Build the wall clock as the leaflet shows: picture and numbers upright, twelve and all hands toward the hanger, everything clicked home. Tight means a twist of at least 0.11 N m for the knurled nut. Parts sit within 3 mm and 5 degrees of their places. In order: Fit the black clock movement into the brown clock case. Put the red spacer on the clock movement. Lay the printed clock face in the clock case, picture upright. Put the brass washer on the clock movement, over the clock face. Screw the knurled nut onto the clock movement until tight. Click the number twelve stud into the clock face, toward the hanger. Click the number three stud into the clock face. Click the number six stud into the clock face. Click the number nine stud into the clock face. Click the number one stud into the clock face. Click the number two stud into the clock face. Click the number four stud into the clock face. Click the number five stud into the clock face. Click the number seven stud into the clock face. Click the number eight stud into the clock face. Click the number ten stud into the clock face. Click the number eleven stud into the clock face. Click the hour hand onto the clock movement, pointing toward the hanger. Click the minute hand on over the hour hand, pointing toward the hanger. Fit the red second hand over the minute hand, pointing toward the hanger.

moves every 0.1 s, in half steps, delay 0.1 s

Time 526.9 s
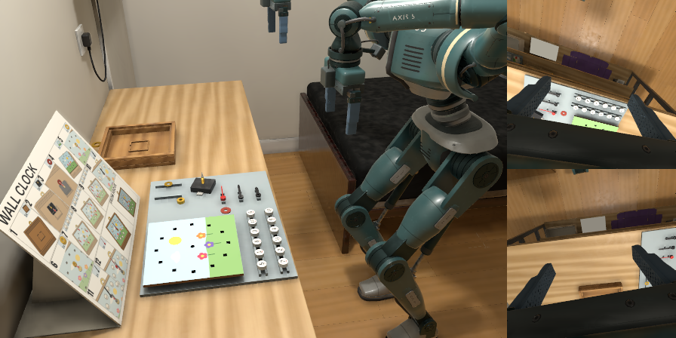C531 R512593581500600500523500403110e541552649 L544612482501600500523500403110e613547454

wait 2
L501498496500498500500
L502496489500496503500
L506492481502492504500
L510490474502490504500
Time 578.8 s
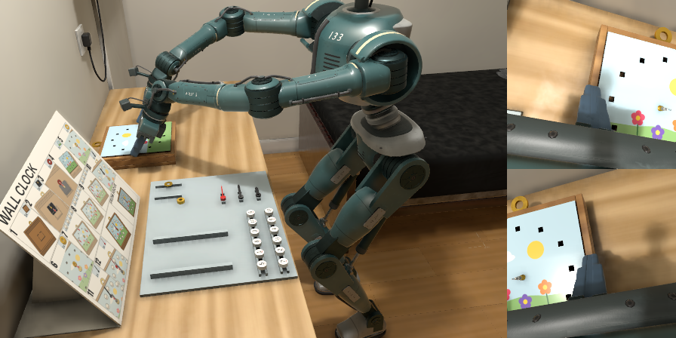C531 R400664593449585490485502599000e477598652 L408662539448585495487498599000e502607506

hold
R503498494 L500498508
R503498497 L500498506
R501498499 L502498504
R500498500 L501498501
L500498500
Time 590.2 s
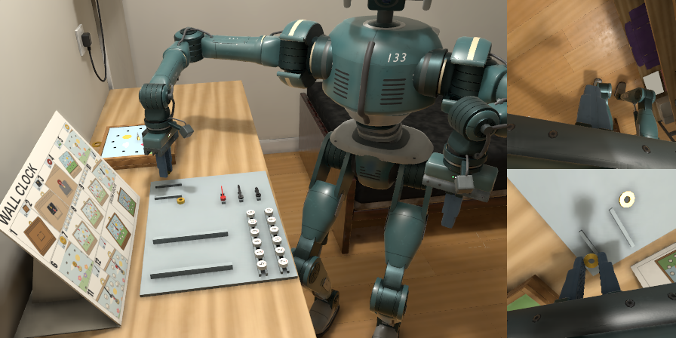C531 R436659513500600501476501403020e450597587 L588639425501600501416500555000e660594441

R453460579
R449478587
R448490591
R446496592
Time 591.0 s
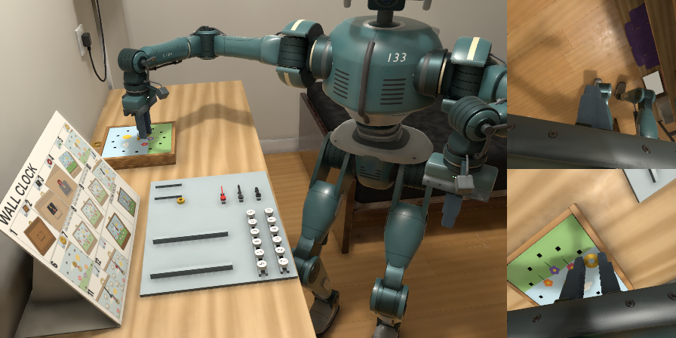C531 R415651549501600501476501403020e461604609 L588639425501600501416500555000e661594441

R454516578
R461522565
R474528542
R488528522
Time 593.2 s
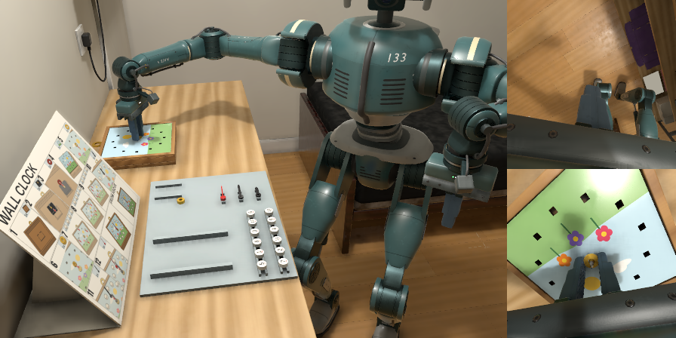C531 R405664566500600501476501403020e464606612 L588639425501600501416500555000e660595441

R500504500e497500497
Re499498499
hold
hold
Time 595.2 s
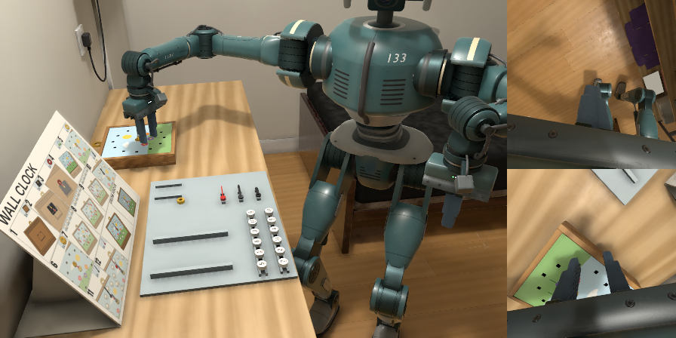C531 R425651533500600501449501414034e456600600 L588639425501600501416500555000e660594441

R570500379500528500500e466474416
R570502379497528500500e469468410
R570510382497528500500e474468402
R567522387499528499500e480476399
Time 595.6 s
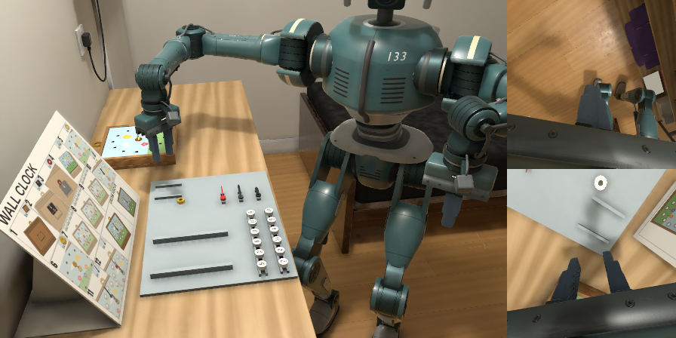C531 R439652508500600501433501426034e449594581 L588639425501600501416500555000e660594441

R552540406500524500500e487490408
R540556431499520501500e493500428
R521556463499516501500e497508459
R508544486497510500500e499506483
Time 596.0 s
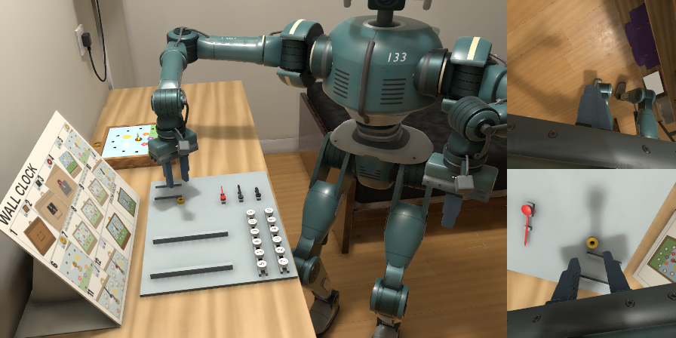C531 R448662493499600502423500436034e447593565 L588639425501600501416500555000e660594441

R500526497e500506494
hold
hold
hold
hold
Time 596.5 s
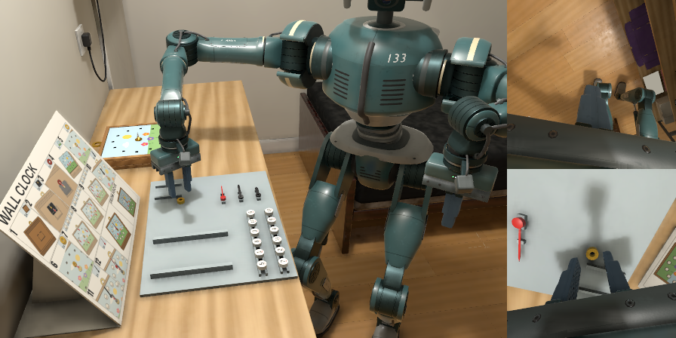C531 R448665492499600501422500438034e447594565 L588639425501600501416500555000e660595441

hold
R499500501
hold
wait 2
R500514500
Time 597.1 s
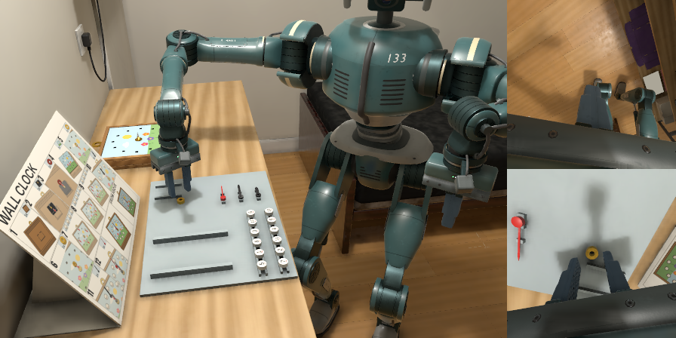C531 R448665492499600501422500438034e447594565 L588639425501600501416500555000e660595441

R499528499501500499500
R499532499
R500526500
R501514499
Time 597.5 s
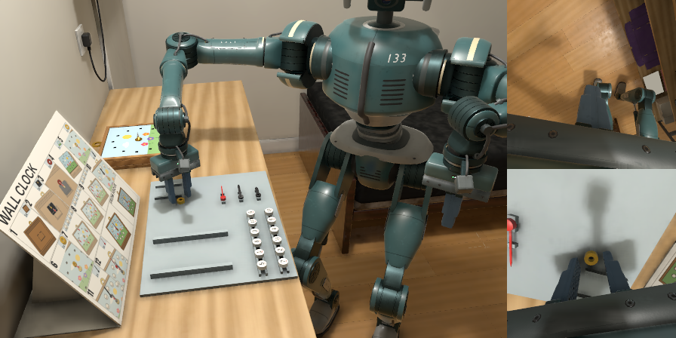C531 R448671492500600501422501438034e447596564 L588639425501600501416500555000e660595441

R500506500
hold
hold
R500498500500500500466
hold
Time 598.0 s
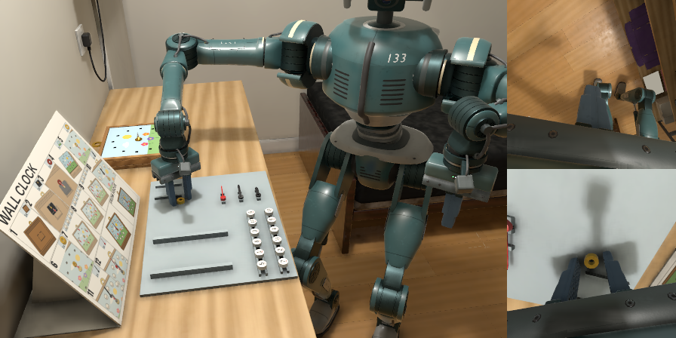C531 R448672492500600501422501438034e447596564 L588639425501600501416500555000e660595441

hold
hold
hold
hold
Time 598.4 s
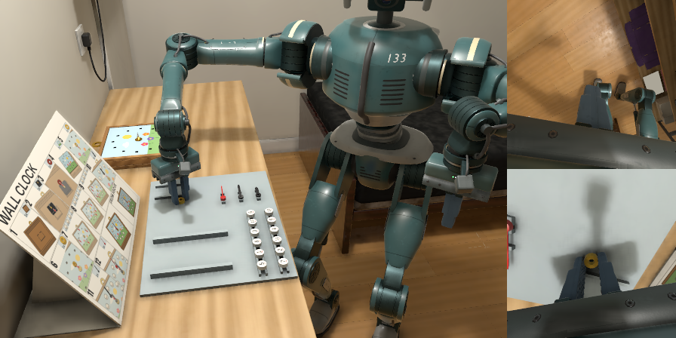C531 R448671492500600501422501438019e447596564 L588639425501600501416500555000e660595441

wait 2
R500484500
R499464501500496500500
R495440511500482500500
R487426529500468500500
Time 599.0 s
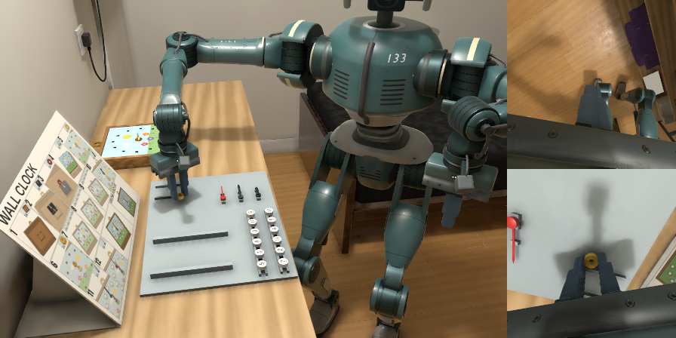C531 R448665493500600501425501434019e447594566 L588639425501600501416500555000e660595441

R465426561500456500500
R448440591503450500500
R436464610503446500500
R432482617500444500500
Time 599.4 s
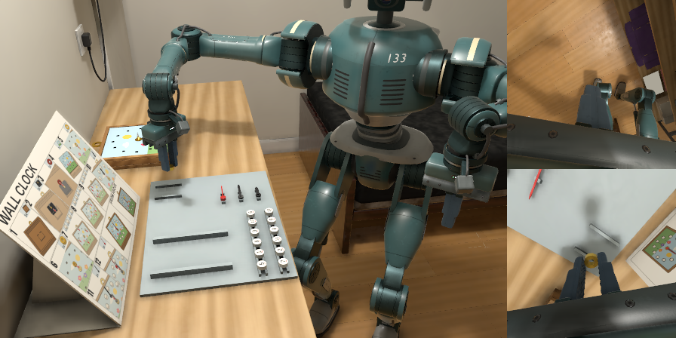C531 R438652510499600501452501412019e449595583 L588639425501600501416500555000e660595441

R430496618500446500500
R430500618501446501500
R430502618503444500500
R432502620503444500500
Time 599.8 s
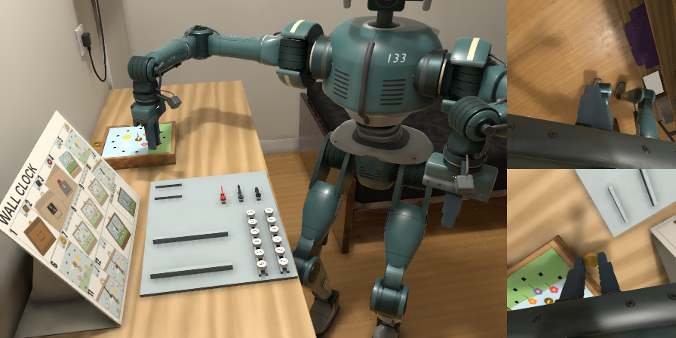C531 R423651534500600501490501400019e456601601 L588639425501600501416500555000e660595441

R429502620501444501500e536526553
R432504617501446501500
R441512601500454500500
R450518585501462501500
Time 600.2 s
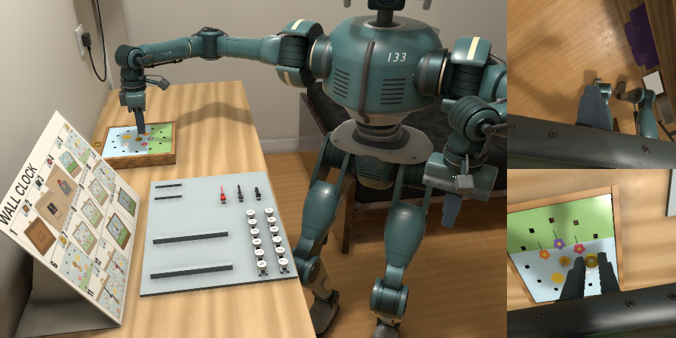C531 R410652558500600500527500404019e463605611 L588639425501600501416500555000e660594441

R465522555501472501500
R480524530501478501500
R492518512
hold
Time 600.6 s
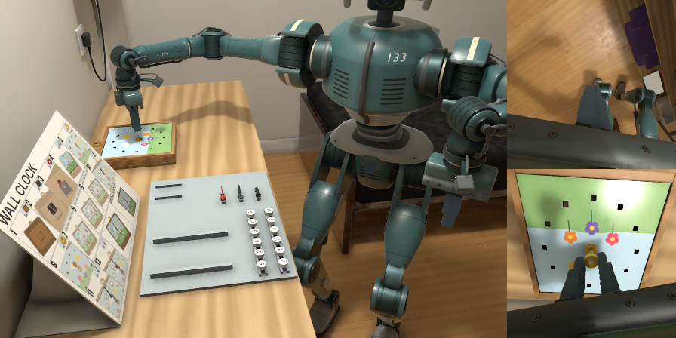C531 R405657567499600501542501409019e464606613 L588639425501600501416500555000e660594441

hold
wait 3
R501500499
hold
hold
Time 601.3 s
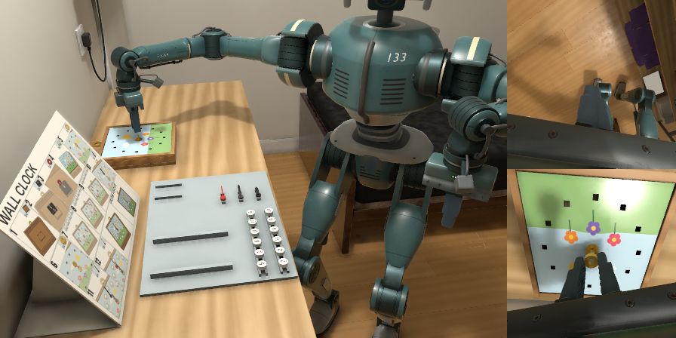C531 R405657566499600501542501409019e464606613 L588639425501600501416500555000e660594441

hold
R501510499
R501520499499500499500
R500524500
R500518500
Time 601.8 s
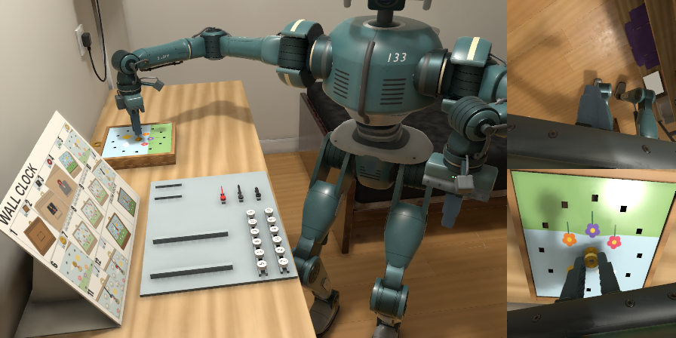C531 R405660566500600500542500409019e464605613 L588639425501600501416500555000e660594441

R500514500
R500510500
hold
hold
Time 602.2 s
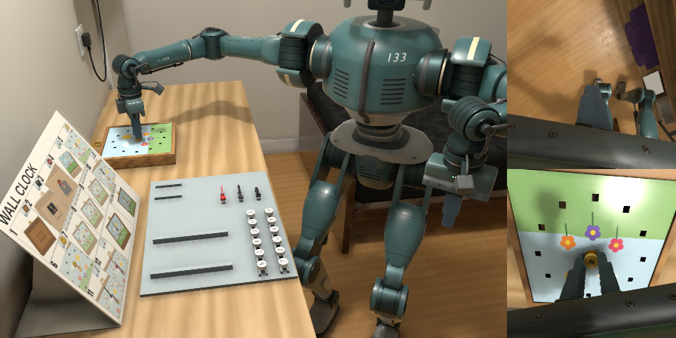C531 R405662566500600500542500409019e464605613 L588639425501600501416500555000e660594441

hold
R500502500
R500504500
R500506500
R500504500500508500500e500506500
R500502500500548500500e500506500
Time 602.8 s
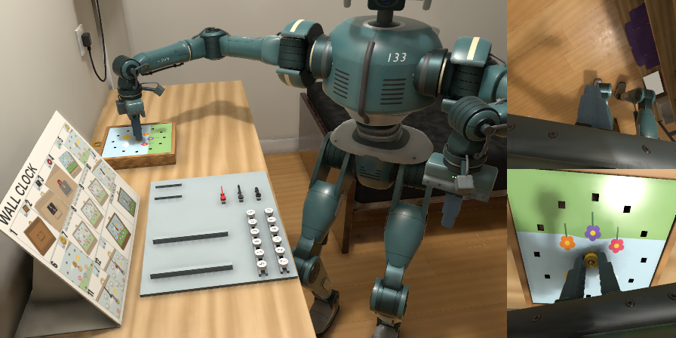C531 R405663566500600500542501409019e464606613 L588639425501600501416500555000e660594441

R500502500500594500500
R500504500500618500500e499500499
R500504500500622500500
R500504500499622499500e501508499
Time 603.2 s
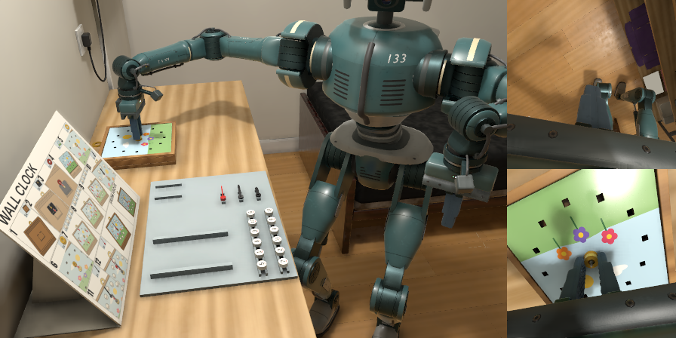C531 R405663566500600501477501403019e464606613 L588639425501600501416500555000e660595441

R500504500499622499500
R500502500500622500500
R500502500500622500500e503506503
R500502500499624501500
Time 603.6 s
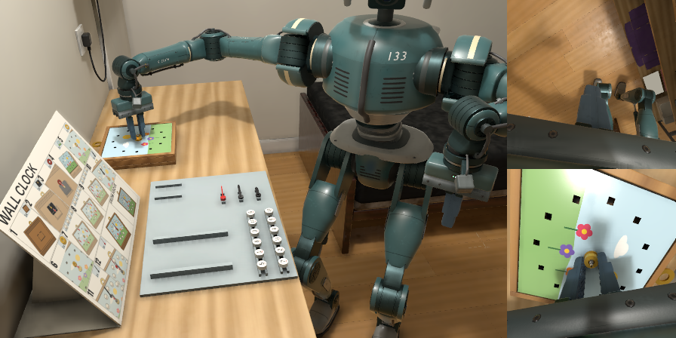C531 R405663566500600501410501456019e464607612 L588639425501600501416500555000e661594441

R500502500499622501500
R500504500500622500500
R500502500499622499500e499502499
R500502500499622499500
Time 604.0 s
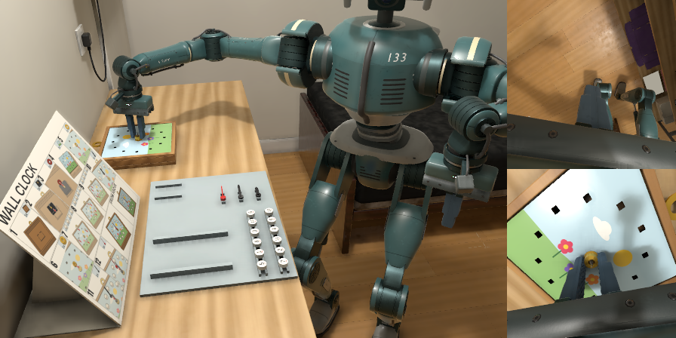C531 R405663566500600501409499542019e464607613 L588639425501600501416500555000e660594441

R500502500500624500500e500506500
R500502500500624500500
R500502500500622500500
R500502500500622500500e501506499
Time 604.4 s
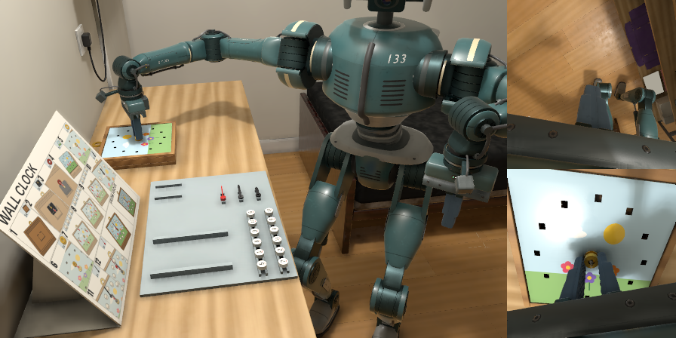C531 R405663566500600501475499597019e464607613 L588639425501600501416500555000e660595441

R500502500500622500500
R500502500499624499500
R500502500500624500500e500504500
R500502500500622500500
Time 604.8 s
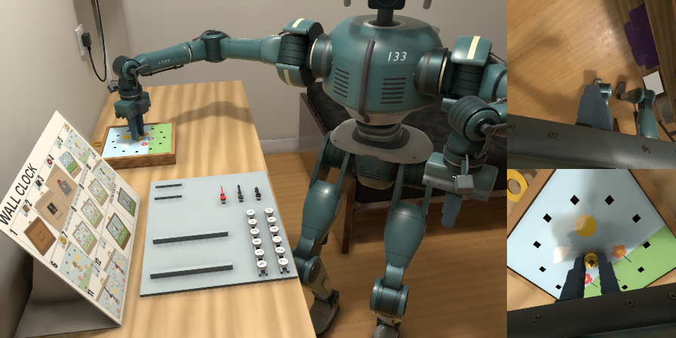C531 R405663566500600501560499580019e464608612 L588639425501600501416500555000e661594441

R500502500500622500500
R500502500500622500500e499500499
R500502500499622501500
R500502500497622500500e501506501
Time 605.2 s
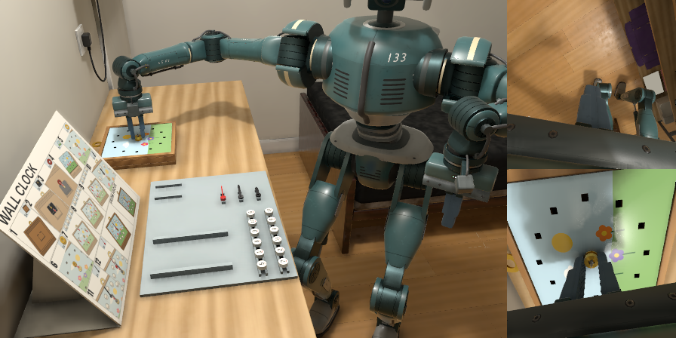C531 R405663566500600501600500505019e464608613 L588639425501600501416500555000e660594441

R500502500499616499500
R500502500500574500500
R500502500500528500500
hold
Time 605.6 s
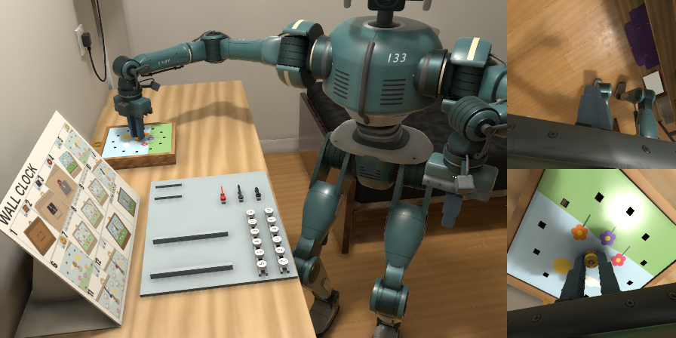C531 R405663566499600501582501443019e464608613 L588639425501600501416500555000e660594441

hold
R500502500500500500510
R500502500500500500508
hold
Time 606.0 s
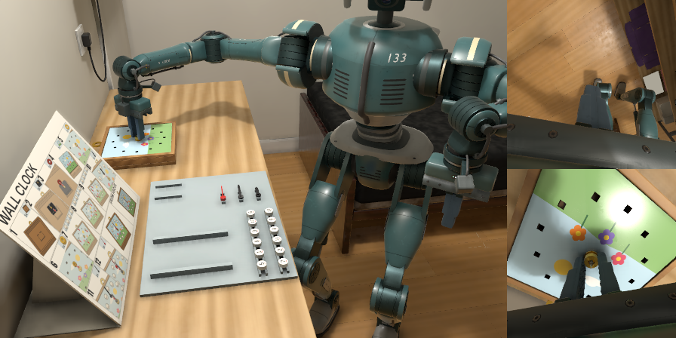C531 R405663566499600501582501442024e464608613 L588639425501600501416500555000e660594441

hold
R500500500500474500500
R500500500500430500500e497502497
R499500499500396500500
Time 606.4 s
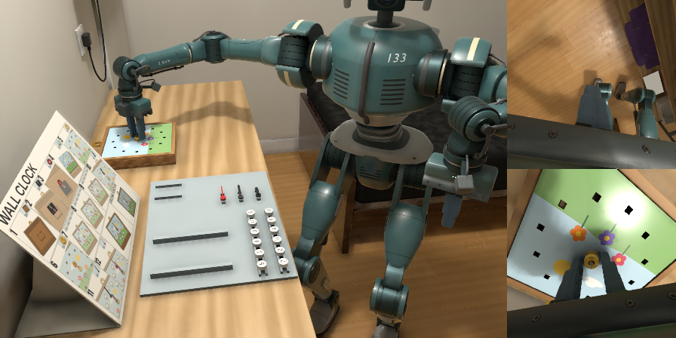C531 R405663566500600501589501454027e464608613 L588639425501600501416500555000e660594441

R500500500500384500500e497500497
R500500500500382500500
R500500500501384501500e499500499
R500500500501384501500
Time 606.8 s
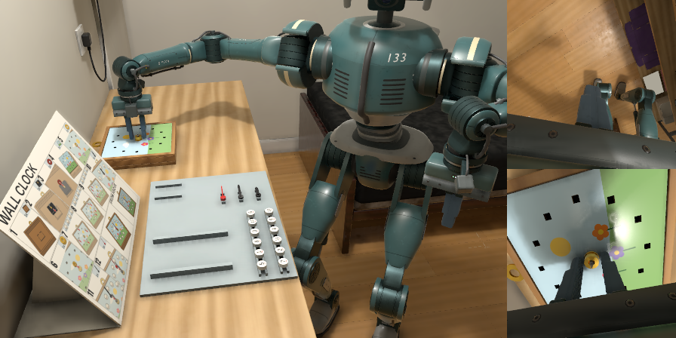C531 R405663566500600500594500534027e464608612 L588639425501600501416500555000e660594441

R500500500500382500500
R500500500500382500500e500500500
R500500500500384500500
R500498500501384501500
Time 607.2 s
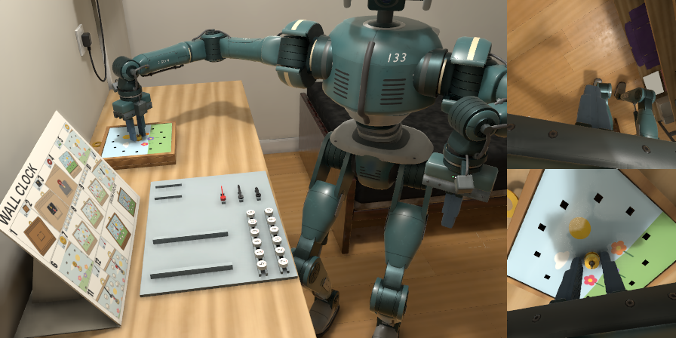C531 R405663566500600500546500589027e464607612 L588639425501600501416500555000e660594441

R500500500501384501500e499498499
R500500500500382500500
R500500500500382500500e500502500
R501500501500382500500
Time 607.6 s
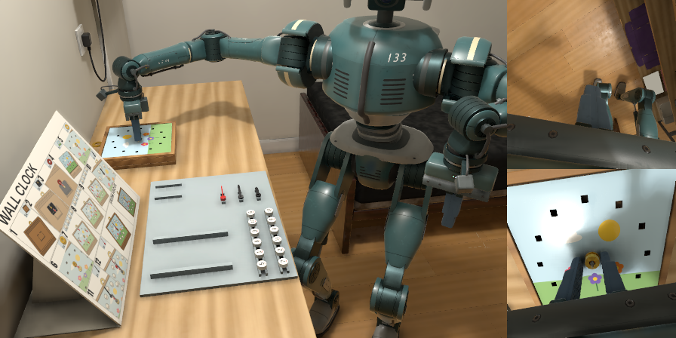C531 R405663566500600501455499589027e464607612 L588639425501600501416500555000e660594441

R501500501500384500500
R500500500500384500500e499500499
R499500499501384501500
R500500500501384501500
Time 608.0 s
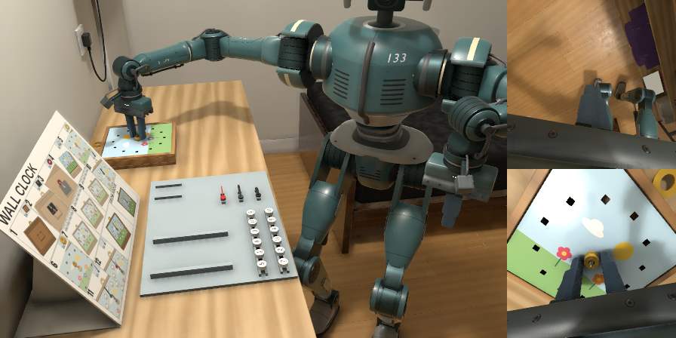C531 R405663566500600500403500526027e464607613 L588639425501600501416500555000e660595441

R500500500500382500500e499498499
R500500500500384500500
R500500500500384500500e499502499
R500500500500384500500
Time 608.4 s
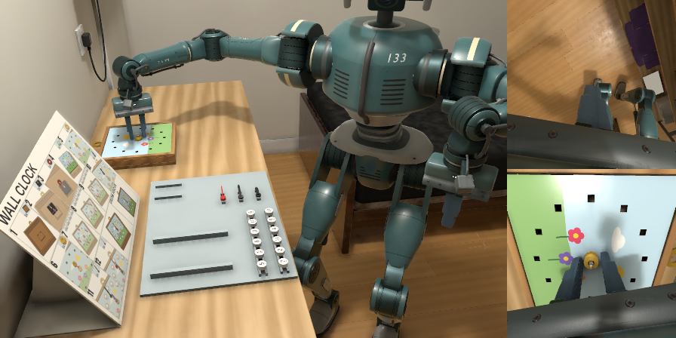C531 R405663566500600501417500445027e464606613 L588639425501600501416500555000e660595441

R500498500500382500500
R500500500501382501500e499500499
R500500500501384501500
R500500500500408500500
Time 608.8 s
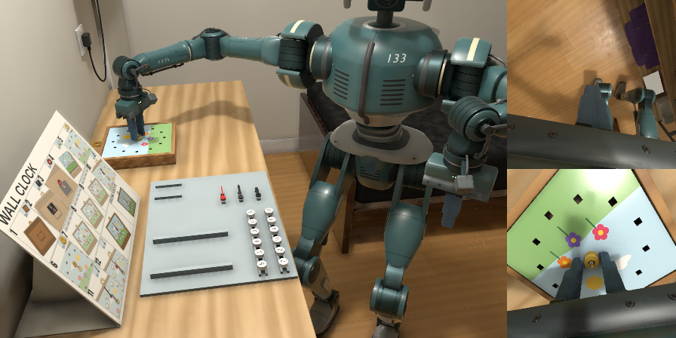C531 R405663566499600501487501401027e464606613 L588639425501600501416500555000e660595441

R500500500500454500500
R500500500500488500500
hold
hold
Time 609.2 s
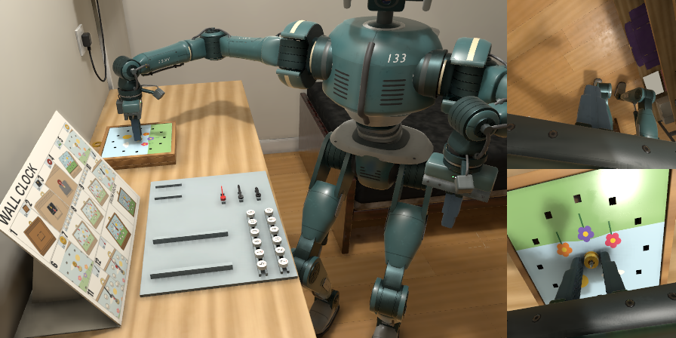C531 R405663566500600500517500402027e464606613 L588639425501600501416500555000e660595441

R500500500500500500473
hold
hold
hold
R500500500500526500500
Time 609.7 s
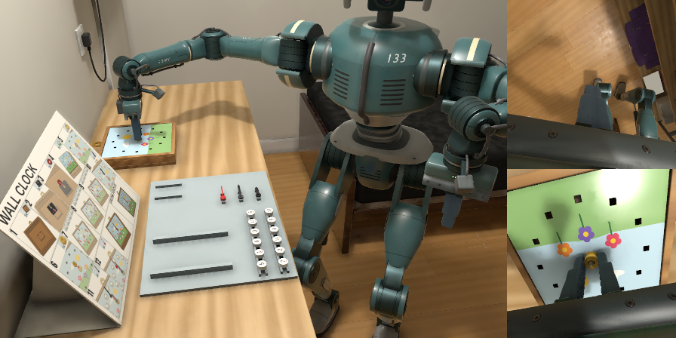C531 R405663566500600500518500402019e464606613 L588639425501600501416500555000e660595441

R500500500500570500500e497504497
R500500500500604500500
R500500500500614500500e503508500
R500500500499616499500
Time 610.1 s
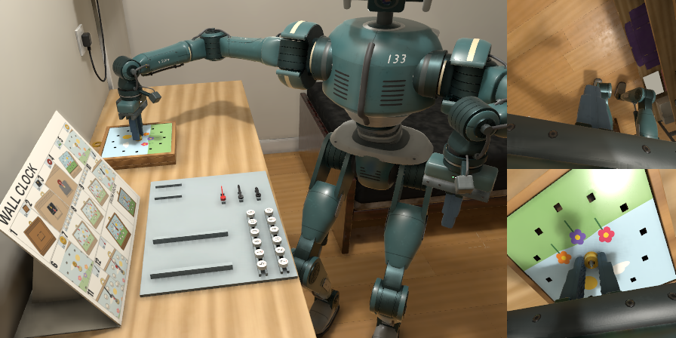C531 R405663566500600501465501406019e464607613 L588639425501600501416500555000e660594441

R500500500499618499500
R500500500500618500500e500502500
R500500500500616500500
R500500500500616500500
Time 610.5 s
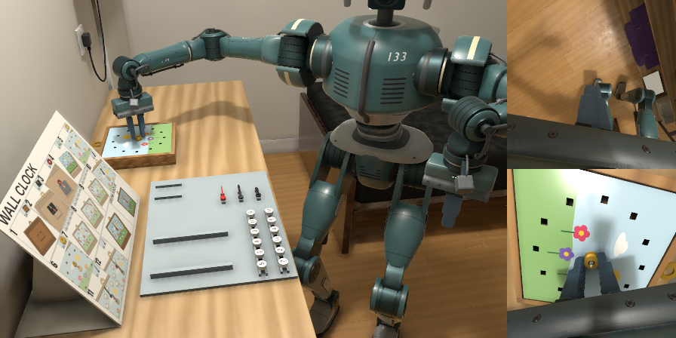C531 R405663566500600501407500464019e464607613 L588639425501600501416500555000e661594441

R500500500500616500500e499502499
R500500500500616500500
R500500500500618500500
R500500500500618500500e499502499
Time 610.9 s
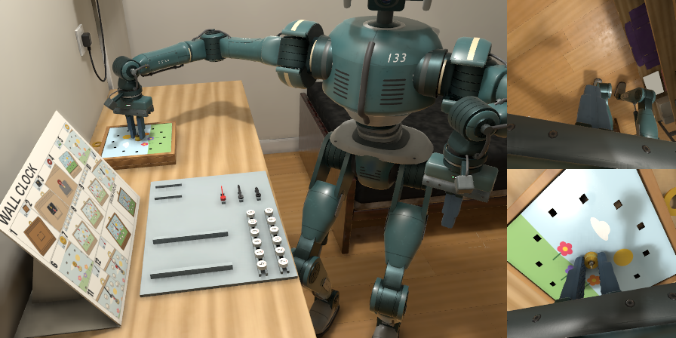C531 R405663566500600501411499546019e464606613 L588639425501600501416500555000e660594441

R500500500499616501500
R500500500499616501500e500506500
R500500500499618499500
R500500500499618499500e503506500
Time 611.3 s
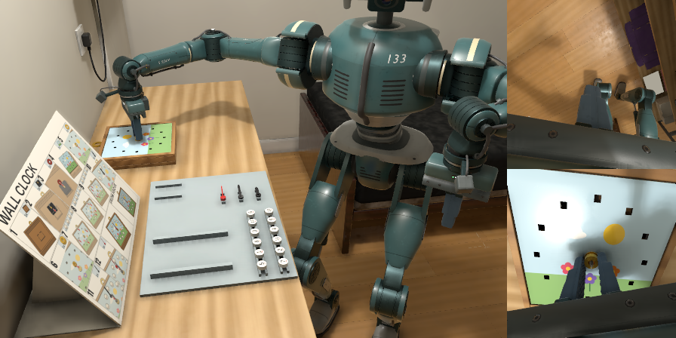C531 R405663566500600501476499597019e464607613 L588639425501600501416500555000e660595441

R500500500500616500500
R500500500500616500500
R500500500500618500500e500504500
R500500500499618501500
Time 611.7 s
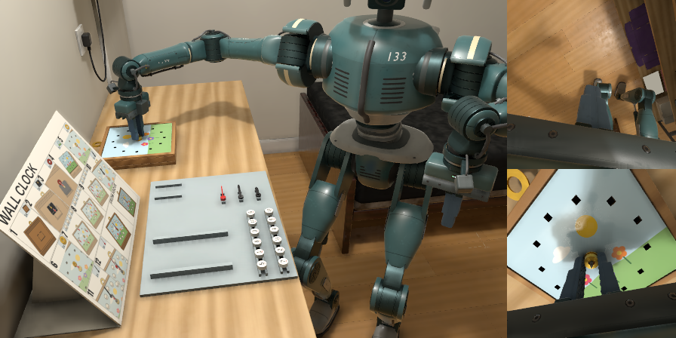C531 R405663566500600501557499582019e464608612 L588639425501600501416500555000e661594441

R500500500499616501500
R500500500499616499500e499500499
R500500500499616499500
R500500500500618500500e500504500
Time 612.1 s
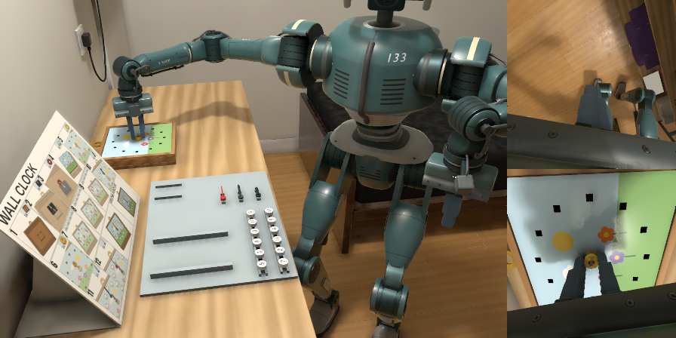C531 R405663566500600501599500513019e464608613 L588639425501600501416500555000e660594441

R500500500500618500500
R500500500500592500500
R500500500500546500500
hold
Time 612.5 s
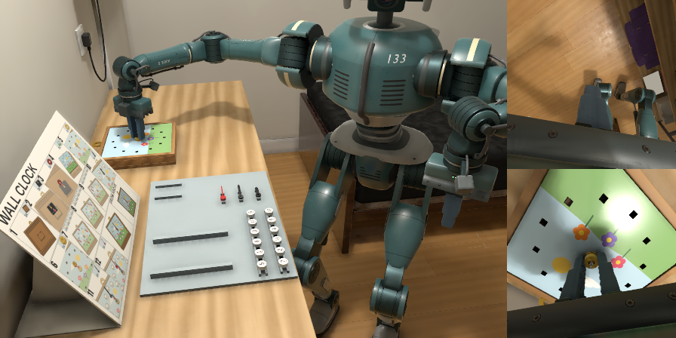C531 R405663566500600501583501444019e464608613 L588639425501600501416500555000e660595441

hold
R500500500500500500510
R500500500500500500508
hold
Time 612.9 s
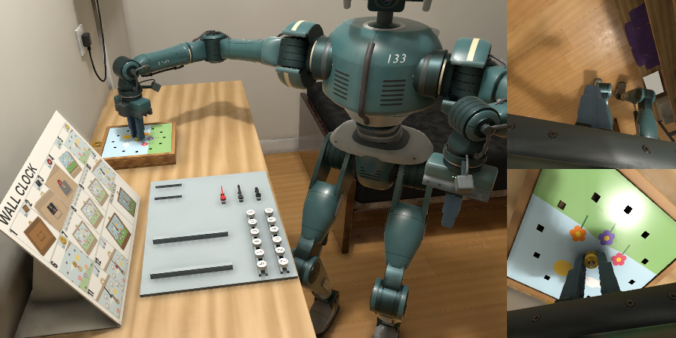C531 R405663566500600501582501443021e464608613 L588639425501600501416500555000e660595441

hold
R500500500500492500500
R500500500500454500500e501508499
R500500500500410500500
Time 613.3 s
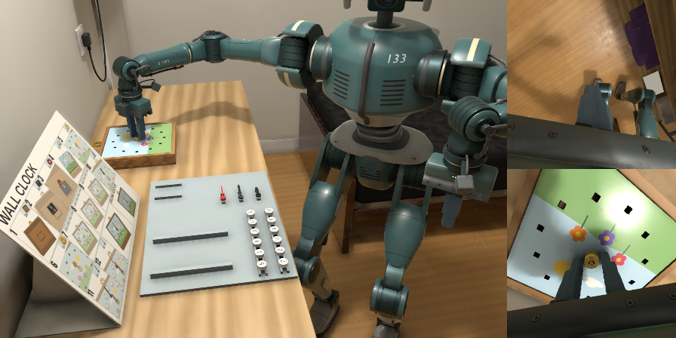C531 R405663566500600501585501447027e464608613 L588639425501600501416500555000e660594441

R500500500500388500500
R500500500500384500500e501500501
R500500497500382500500
R500500500501384501500
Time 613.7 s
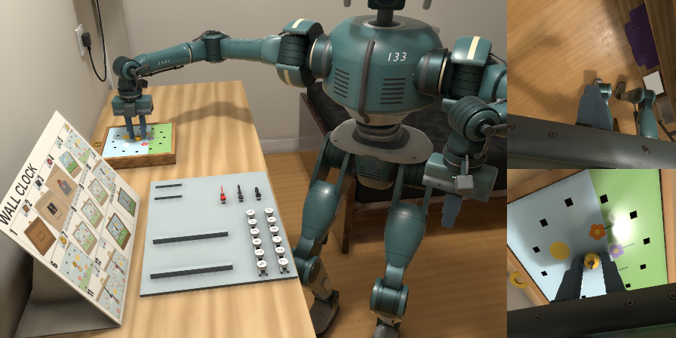C531 R405663566500600500597500524027e464608612 L588639425501600501416500555000e661594441

R500500500501384501500e501500501
R500500500500382500500
R500500500500382500500
R500500500500384500500e500500500
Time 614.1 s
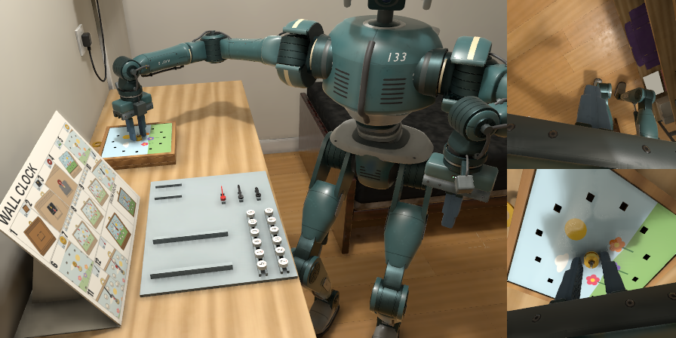C531 R405663566500600500547500589027e464607613 L588639425501600501416500555000e661594441

R500500500500384500500
R500500500501384501500
R500500500501382501500e501500501
R500500500500382500500
